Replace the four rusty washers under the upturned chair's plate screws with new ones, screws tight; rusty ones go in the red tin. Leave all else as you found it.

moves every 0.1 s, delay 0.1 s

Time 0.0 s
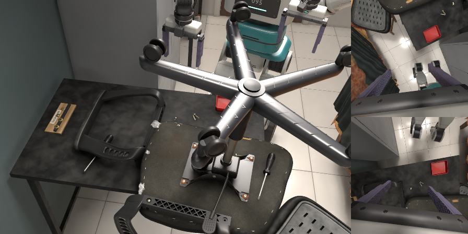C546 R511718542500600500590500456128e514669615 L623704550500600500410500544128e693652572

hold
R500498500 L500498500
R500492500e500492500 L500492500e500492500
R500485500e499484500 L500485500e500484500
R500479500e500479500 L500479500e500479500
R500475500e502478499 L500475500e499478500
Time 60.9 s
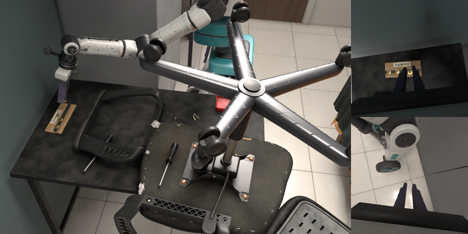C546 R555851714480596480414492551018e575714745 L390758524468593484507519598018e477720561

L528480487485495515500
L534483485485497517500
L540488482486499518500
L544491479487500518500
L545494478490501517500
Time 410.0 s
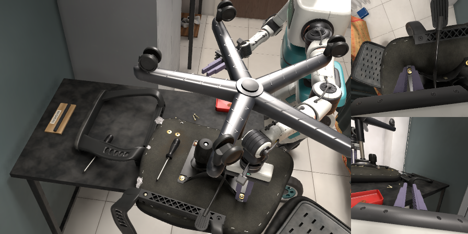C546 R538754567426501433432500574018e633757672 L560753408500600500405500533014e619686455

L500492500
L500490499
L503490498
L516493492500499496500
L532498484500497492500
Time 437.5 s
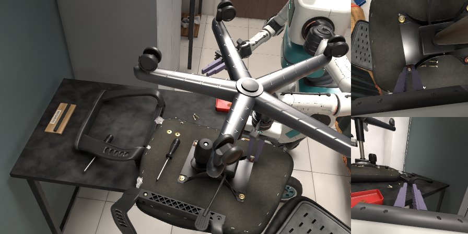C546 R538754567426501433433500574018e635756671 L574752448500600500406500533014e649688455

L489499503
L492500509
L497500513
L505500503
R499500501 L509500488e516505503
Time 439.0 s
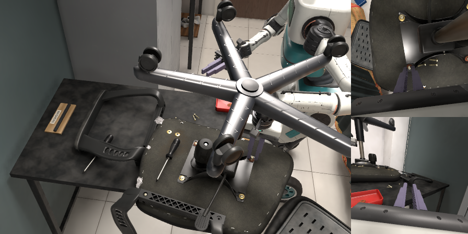C546 R537754567426501433433500574018e635756671 L574752447499600500406499533015e650688455

L495501497e490502498
R501499499 L490501511
L492500518
L497499516
L505499503
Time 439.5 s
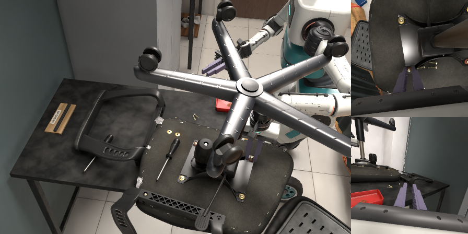C546 R538754566426501432432500574018e634756671 L574752449502600499405502532015e647688454

R499501501 L509499491
L505500491
L498501498
L497501501
hold
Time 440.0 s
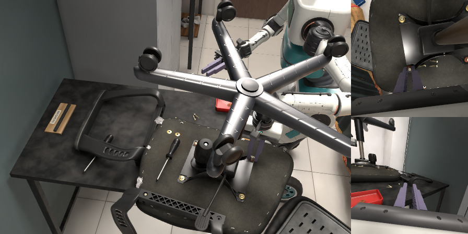C546 R538754567426501433433500574018e634756671 L574752448500600500406500533014e649688455

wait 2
L500500500500500500503
hold
L500499499
L499497496
L499497496
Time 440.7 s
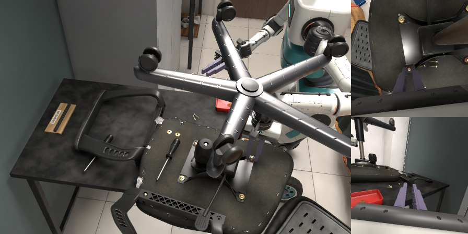C546 R538754567426501433433500574018e634756671 L574752448500600500406500533017e649688455

hold
hold
hold
L500500500500500500490
hold
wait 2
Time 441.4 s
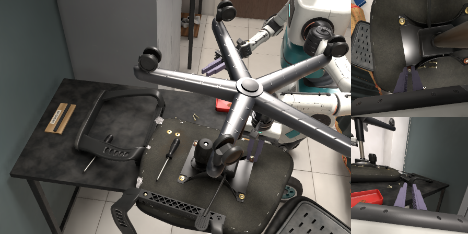C546 R538754567426501433433500574018e634756671 L574751447500600500406500533011e648688454

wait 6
L500499500
L500497500
L500495500
L500493500
L500494500
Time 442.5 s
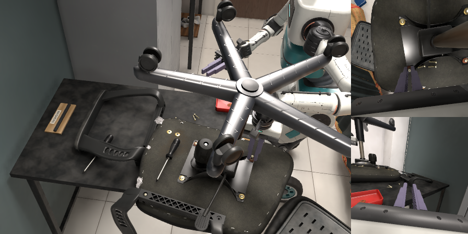C546 R538754567426501433433500574018e634756671 L574749447500600500406500533011e648688454

hold
hold
hold
R500500486500498500500 L500498500
R499500472500495500500 L499496503
R498500463499494500500 L497498516499501499500e495502500
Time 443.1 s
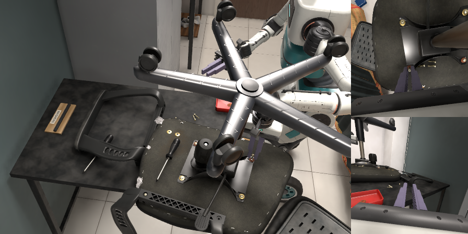C546 R538754563428500431431500572018e631756668 L574748447500600500406500533011e648687454

R498500460499493500500 L495499532498502497500e489503499
R498499459500493500500 L492499544497503496500
R499500460501493500500 L488499550498504497500
R499501467500494500500 L485499551499505497500
R499500477500496500500 L483498550500505498500
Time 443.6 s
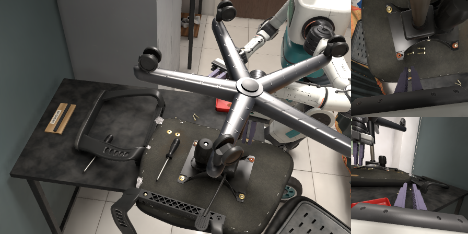C546 R537754541437500422422500563018e622753654 L569747468505600495408506538011e636687453

R500500488 L481498550500506499500
L479498550500506501500
L478498549500506502500
L478498549500507502500
L477498549500506502500
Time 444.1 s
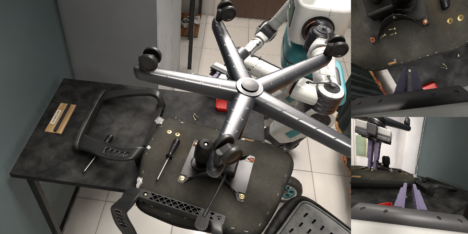C546 R537754537439500421421500561018e621753652 L559746492505600493412507547011e618685455

L477498549500506502500
L478499549501506502500
L478499549502505503500e461494524
L477499550503504502500
R500500500 L478499549504504501500
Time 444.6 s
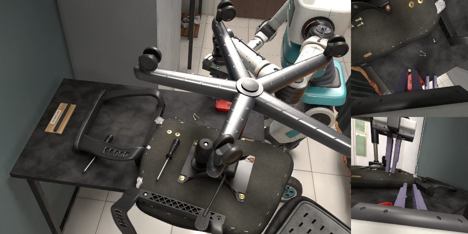C546 R537754537439500421421500561018e621753652 L545745522500600494418504557011e588683469

L483500539505504500500
L488500528505503500500
L493504514
L498508504
L500510500
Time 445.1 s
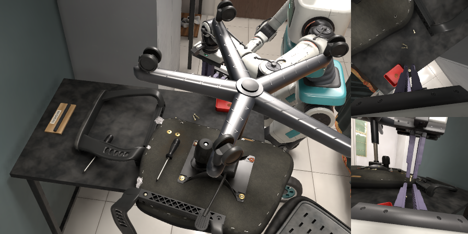C546 R537754537439500421421500561018e621753652 L537746538500600500421500561011e580683476

L500509499
L500506499
L500503500
hold
hold
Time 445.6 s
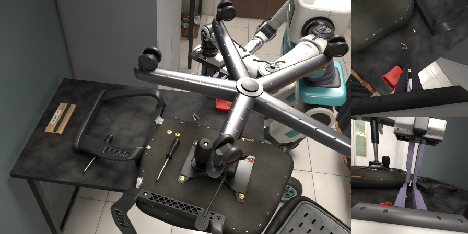C546 R537754537439500421421500561018e621753652 L537750538500600500421500561011e580684476

hold
R500500500500500500482
hold
hold
hold
hold
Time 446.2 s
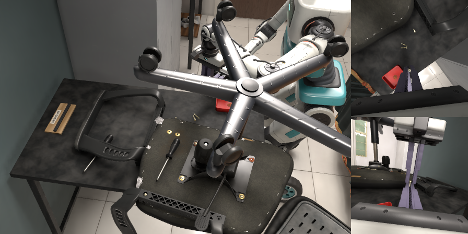C546 R537754537439500421421500561004e621753652 L538750538500600500421500561011e580684476

hold
hold
hold
hold
hold
hold
hold
L499500500500500500512
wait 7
L501495500
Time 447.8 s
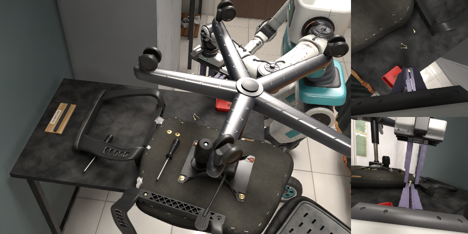C546 R537754537439500421421500561004e621753652 L537750538500600500421500561023e580684476

L501486500
L499483492502499501500
L499488478505497502500
R500500507500501500500 L501495466508495502500
R501500520500503500500 L505499460510495503500
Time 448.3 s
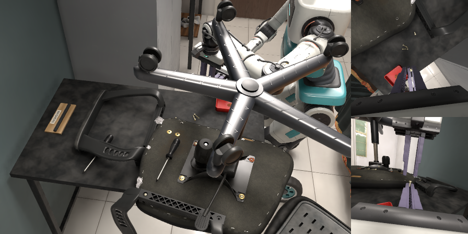C546 R537754537439500421421500561004e621753653 L537744532498600505419495558023e589684469

R501500531500505500500 L510501458510496504500
R502500538500506500500 L515503458509496505500
R502500541500507500500 L519505459507496505500
R502500542500507500500 L521504459504496505500
R502500537500506500500 L522504459502495504500
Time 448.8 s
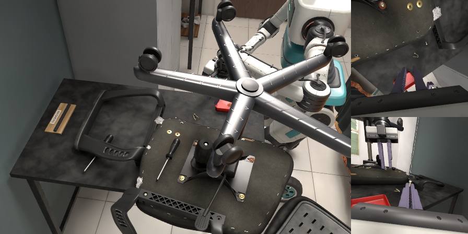C546 R537754556431500428428500569004e629755667 L545745509488597521416479550023e620685455

R501500528500505500500e510501510 L523504459501495503500e551503494
R500500517e513504505 L524505458499495502500
R500500507e509503500 L524505457497495501500
Re503501499 L524504456496495499500
Re500500499 L523503456495495498500
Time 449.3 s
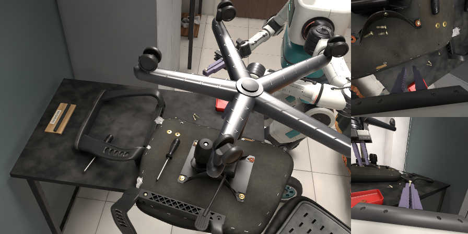C546 R538754567427501432432500573004e635756671 L557747488481596519413474542023e642686454

Re500501500 L521503455494495496500
Re500500500 L520503454494495494500
R500500500e500500500 L518503453493496493500
Re500500500 L517502452493496491500
Re500500500 L514501457494496491500
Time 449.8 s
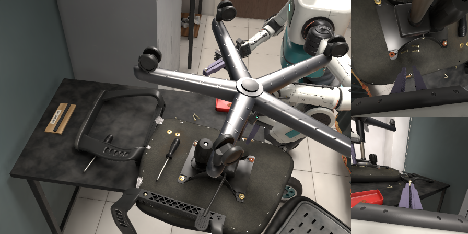C546 R538754567427501432432500573004e635756671 L570749460489599506407488536023e652684455

Re500500500 L510501467495497492500
Re500500500 L506500480496499494500
Re500500500 L502500491
Re500500500
Re500500500
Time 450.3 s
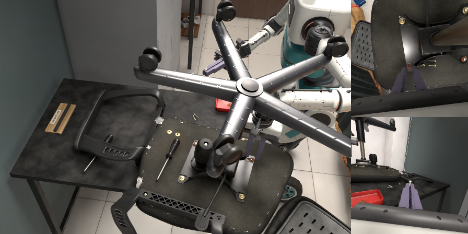C546 R538754567427501432432500573004e635756671 L574749448500600500406500533023e649683455

Re500500500
Re500500500
Re500500500
L501502500
L502505499
L502507499
L501507500
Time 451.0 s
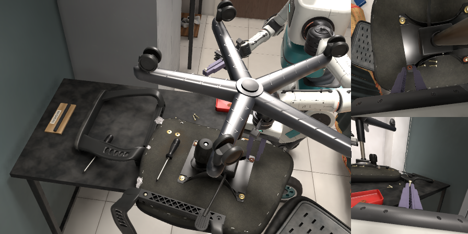C546 R538754567427501432432500573004e635756671 L574751447500600500406500533023e649683455

L499505500
L498502500
L498502501
L498504501
L499504500
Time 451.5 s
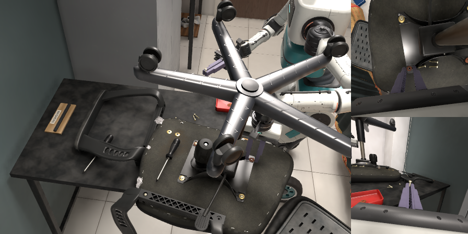C546 R538754567427501432432500573004e635756671 L574753448500600500406500533023e649683455

L500503500
hold
L500502500
hold
hold
L500502500500499500491
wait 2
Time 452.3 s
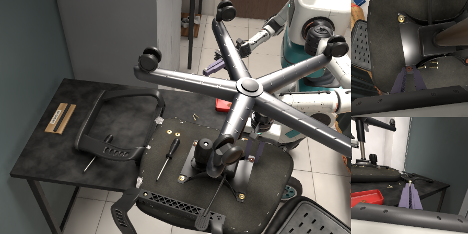C546 R538754567427501432432500573004e635756671 L574754448500600500405500532018e648683455

hold
hold
L500502500500500500495
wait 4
L500501500
L500498500
L500493500
L501487500
L500487509501500501500
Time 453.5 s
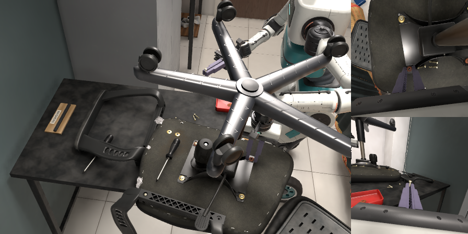C546 R538754567427501432432500573004e635756671 L574752448500600500405500532018e649683455

L499492525503500502500
L497495540504500502500
L496496548504501502500e500506499
L495496552505501502500
L494497552506502502500
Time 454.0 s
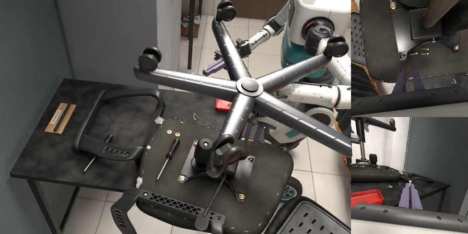C546 R538754567427501432432500573004e635756671 L572747466496600505406495533018e649684455

L493499552506502501500
L493501552507503499500
L493502552507503498500
L493504552506503498500
L494507552506502498500e470503499
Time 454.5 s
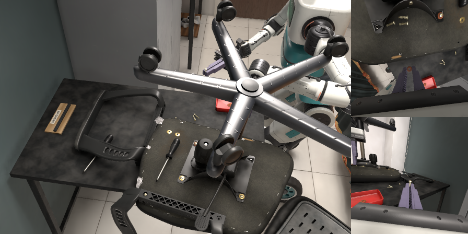C546 R538754567427501432432500573004e635756671 L568748495497599516407492536018e637684453

L495511551507501497500e468504501
L496514550507500497500e469503503
L498517549507499497500
L497520548506498498500
L495523545504497498500
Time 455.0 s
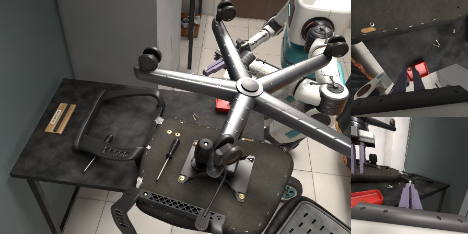C546 R538754567427501432432500573004e635756671 L566755523503596527407492536017e618686455

L493522538502497499500
L493519527501498499500
L494512516
L497505506
L499501501500500500500
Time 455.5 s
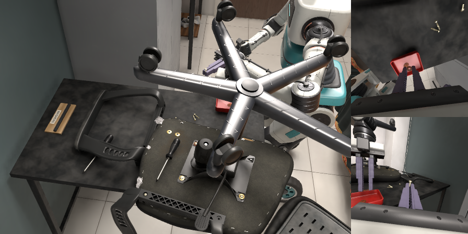C546 R538754567427501432432500573004e635756671 L562765538504595530406494532017e605689459

hold
hold
L500505499
L501510499
L501513499
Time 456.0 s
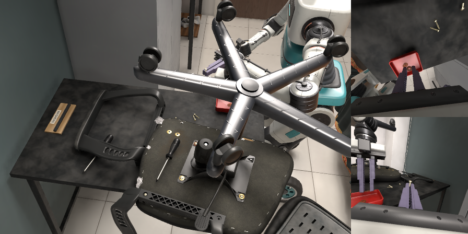C546 R538754567427501432432500573004e635756671 L562766538504595530406494532017e605689460

L500514499500501500500
L500512500
L500508500
L500504500
hold
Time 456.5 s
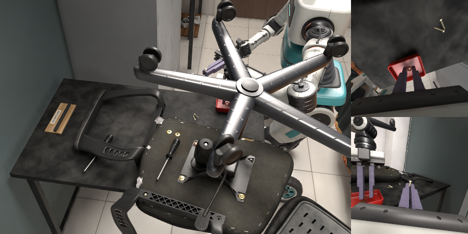C546 R538754567427501432432500573004e635756671 L562772538505595530406494533017e604690460

hold
hold
L500500500500500500510
L500500500500500500509
hold
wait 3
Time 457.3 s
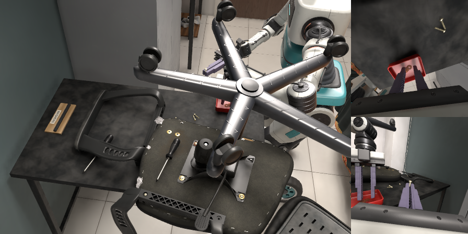C546 R538754567427501432432500573004e635756671 L562772538505595530406494533026e604690460

hold
hold
L500492500
L500478500
L494471496498500500500
L484474487496500500500
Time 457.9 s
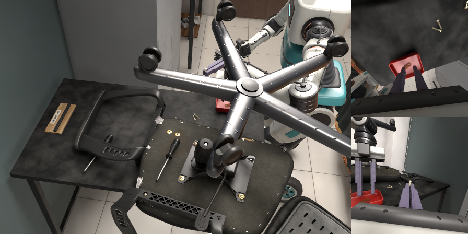C546 R538754567427501432432500573004e635756671 L561764537504596529406494533026e605689460

L474478478494500500500e491494503
L468479471493500501500e490492503
L465480467492499502500
L465481465491499502500
L465483463491500503500
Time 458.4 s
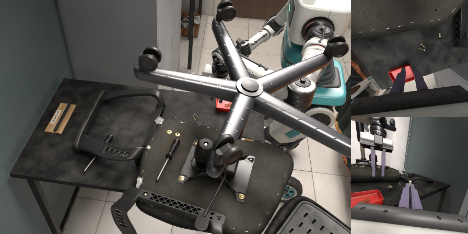C546 R538754567427501432432500573004e635756671 L545753521503599516406497533026e600686462

L464485462491500503500
L464488462491499503500
L465491462492499503500
L465493460493500503500
L466496459493500502500
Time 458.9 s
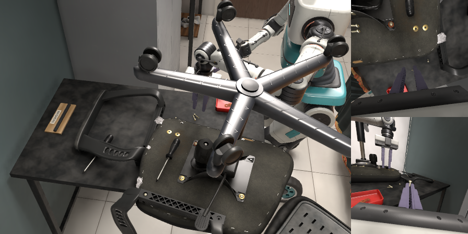C546 R538754567427501432432500573004e635756671 L527747502498600503405498533026e595685464

L467500459494500501500
L468503458496500501500e486496511
L473504462497500501500
L479504470497500500500
L487504482
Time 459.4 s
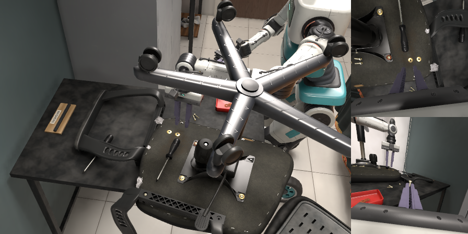C546 R538754567427501432432500573004e635756671 L510747479499600495405500533026e586684471

L494502493
hold
hold
hold
L500501500500495501500
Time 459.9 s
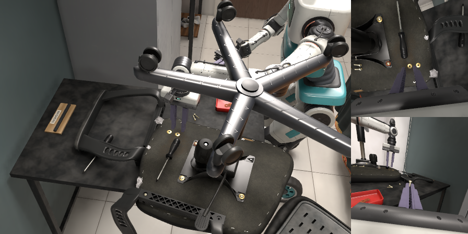C546 R538754567427501432432500573004e635756671 L509748477498600494406500533026e585684472

L500500500500490501500
L499500500500486501500
L499500500501484501500
L499501500501484501500
L499500500500484501500
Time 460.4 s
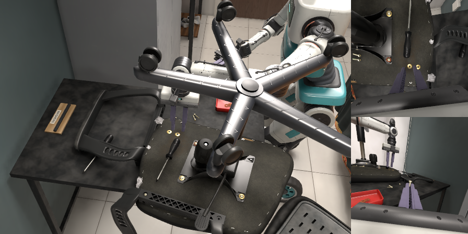C546 R538754567427501432432500573004e635756671 L509748477498600494400498507026e585684472

L499500500500483501500
L499500500500483501500
L500500499500484501500
L500500500501484501500
L499500500501484502500
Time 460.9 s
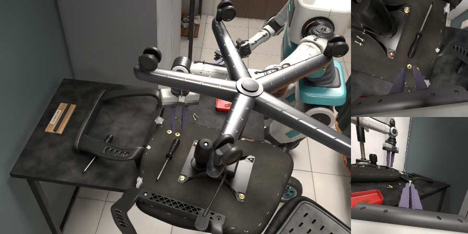C546 R538754567427501432432500573004e635756671 L508748477498600494402497479026e584684472

L499500500500484502500
L499500500500484501500e500497501
L499501500501484501500
L499500500501484501500
L500500499500484501500
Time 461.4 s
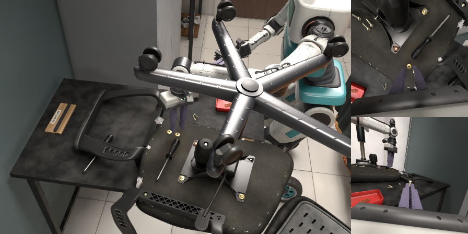C546 R538754567427501432432500573004e635756671 L508748477497600494415495447026e584684472

L500500500500487501500
L500501500500491500500
L500500500500495500500
hold
hold
